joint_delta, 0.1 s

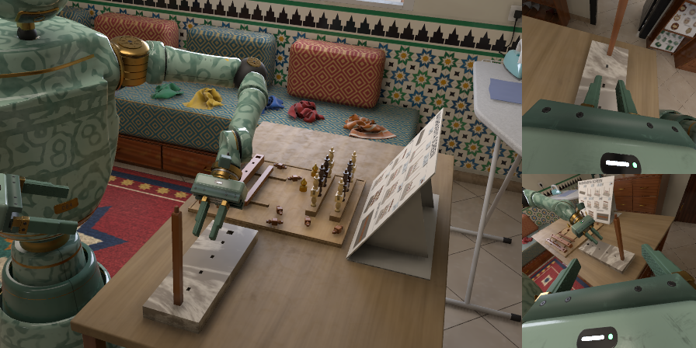R joints 89 76 -83 130 -68 26 -43, 461 -157 264, 36 88 -33, 93 -38 0, 110. L joints 84 63 -96 117 -97 28 -27, 499 122 113, 33 -71 -62, -91 -42 0, 27. Torso joints 282. Base. Camera 1219 -505 752, -60 66 -46, 72 69 6

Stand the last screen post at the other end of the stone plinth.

R503500500501497501504500 L548583463542517584429500 T499 B500500500
